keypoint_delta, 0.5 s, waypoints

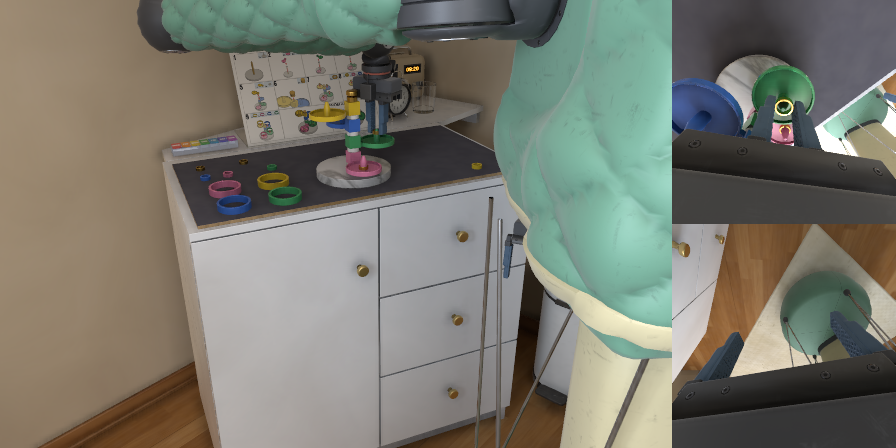R 406 673 1140, -8 98 -16, 90 0 -44, 110. L 84 412 1416, 0 100 0, 77 0 -64, 22. Camera 1329, -1 42 91, 100 3 0

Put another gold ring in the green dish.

R500500500 L500520500509500492490500508
